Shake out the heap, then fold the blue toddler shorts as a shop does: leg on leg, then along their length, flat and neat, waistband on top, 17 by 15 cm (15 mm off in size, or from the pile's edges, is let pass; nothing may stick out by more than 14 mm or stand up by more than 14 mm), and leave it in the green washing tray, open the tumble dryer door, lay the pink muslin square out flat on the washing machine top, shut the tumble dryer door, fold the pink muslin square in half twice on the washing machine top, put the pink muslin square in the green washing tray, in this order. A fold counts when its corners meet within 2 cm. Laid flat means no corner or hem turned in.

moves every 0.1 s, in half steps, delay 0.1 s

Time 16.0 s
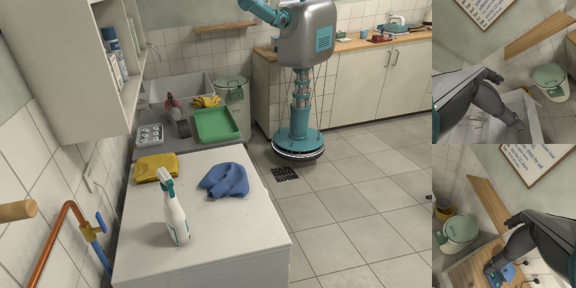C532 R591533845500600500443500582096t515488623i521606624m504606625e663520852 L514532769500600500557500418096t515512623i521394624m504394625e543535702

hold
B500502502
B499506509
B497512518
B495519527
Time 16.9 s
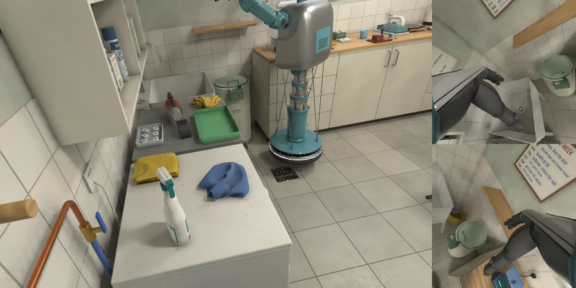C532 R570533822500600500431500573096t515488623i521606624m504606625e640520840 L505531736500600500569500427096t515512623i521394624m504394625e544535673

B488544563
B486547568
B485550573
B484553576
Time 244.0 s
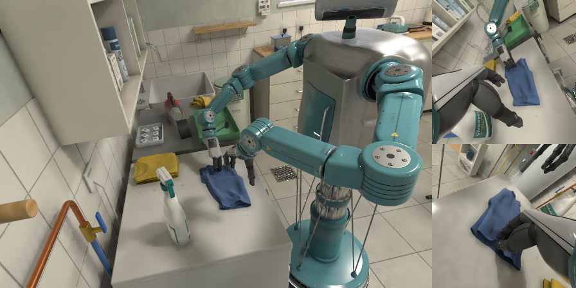C532 R482673475499600500513500401000t515537625i521554626m504549626e521601549 L505635416500600500556500417091t515506624i521401625m505400626e568585346

Rt504536483i498475488m501489494
Rt504535483
hold
R504508501t503534483
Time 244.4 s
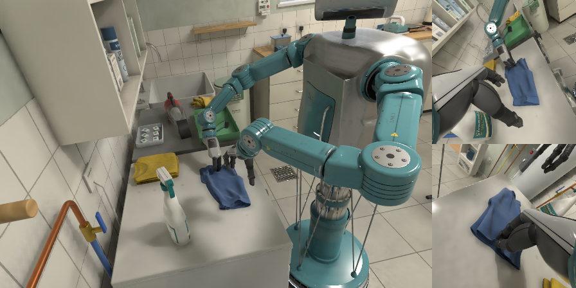C532 R482673475499600500513500401000t517539625i521551626m504546624e521601549 L505635416500600500556500417091t515506624i521401625m505400626e568585346

Ri497475488
hold
hold
hold
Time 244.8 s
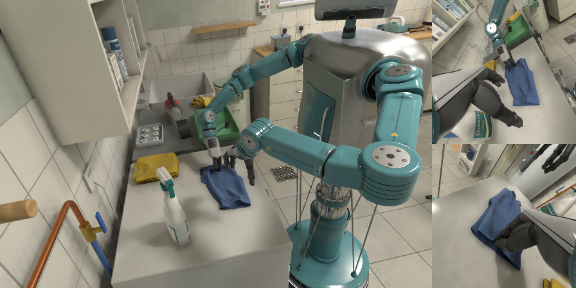C532 R483673475499600500513500401000t517540625i522551626m505545623e521601549 L505635416500600500556500417091t515506624i521401625m505400626e568585346

Rt503533483
R500506502m500493496
hold
hold
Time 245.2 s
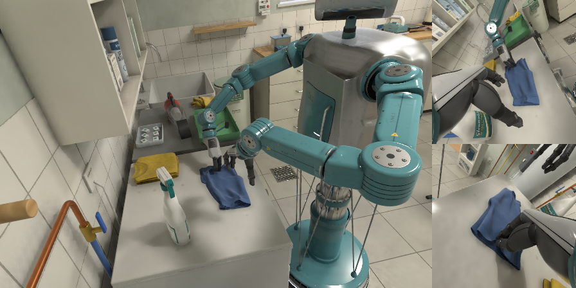C532 R483673475499600500513500401000t517540625i522551626m507545623e521601549 L505635416500600500556500417091t515506624i521401625m505400626e568585346

R501510504
Rt502534483
hold
hold
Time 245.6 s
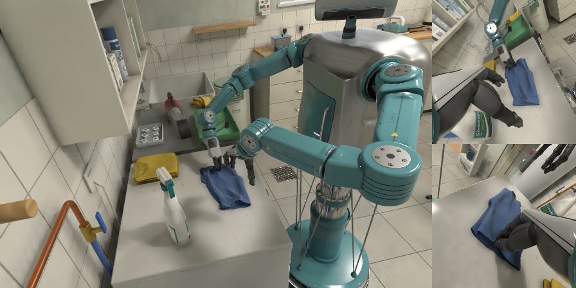C532 R483673475499600500513500401000t517539625i522550625m507544623e521601549 L505635416500600500556500417091t515506624i521401625m505400626e568585346

hold
R501508504
hold
hold
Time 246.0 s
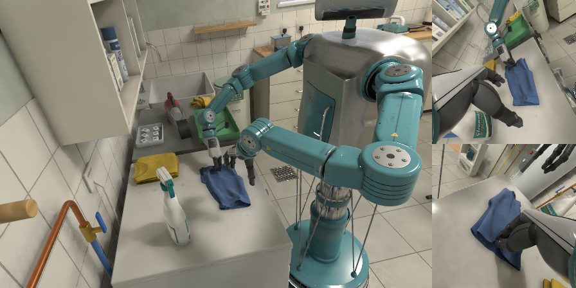C532 R483673475499600500513500401000t517539625i522550625m507544623e521601549 L505635416500600500556500417091t515506624i521401625m505400626e568585346

hold
R500498500
R502494502t501528487i497484492m498497497
R502490502t499506497i500502499m498511502
R502486500t498483500i500519501m499526503
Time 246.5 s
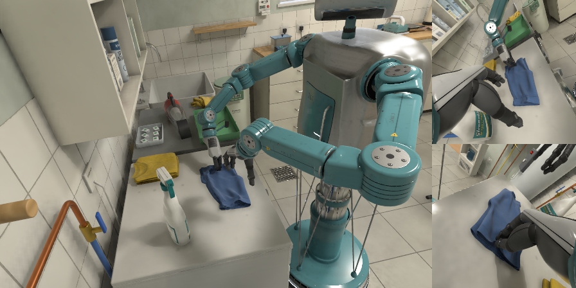C532 R483672475500600500513500401000t517540625i523551626m505546623e520601550 L504635416500600500556500417091t515506624i521401625m505400626e568585346

R500482498t498477500i499519500m499529503
R500482498t499476500i499521499m499522500
R500482498t500489499i499513499m499510499
R499482496t500497500i499507500
